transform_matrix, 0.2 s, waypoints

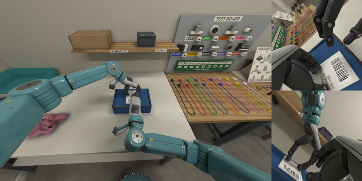R 493 4 928, 77 -6 -64, 64 -5 77, 23, tips 15 27 124, 21 65 125, 4 65 125. L 581 26 895, 5 3 -100, -16 99 2, 37, tips 15 -22 124, 21 -73 125, 4 -73 125. Base. Head 0 44. Camera 164 1 1328, 72 0 -69, 0 -100 0
right matrix: 0.079 0.639 0.765 0.493 0.997 -0.054 -0.057 0.004 0.005 0.767 -0.641 0.928; gripper: 0.023; thumb: 0.015 0.027 0.124; index: 0.021 0.065 0.125; middle: 0.004 0.065 0.125
left matrix: -0.986 -0.158 0.052 0.581 -0.157 0.987 0.025 0.026 -0.055 0.017 -0.998 0.895; gripper: 0.037; thumb: 0.015 -0.022 0.124; index: 0.021 -0.073 0.125; middle: 0.004 -0.073 0.125
base: 0.000 0.000 0.000
head: 0.001 0.769

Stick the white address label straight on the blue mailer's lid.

right matrix: 0.082 0.634 0.769 0.493 0.997 -0.056 -0.060 -0.046 0.005 0.771 -0.636 0.938; gripper: 0.024; thumb: 0.015 0.028 0.124; index: 0.021 0.066 0.125; middle: 0.004 0.067 0.125
left matrix: -0.987 -0.157 0.047 0.581 -0.156 0.988 0.024 0.026 -0.050 0.016 -0.999 0.887; thumb: 0.015 -0.021 0.124; middle: 0.004 -0.072 0.125
head: 0.016 0.764
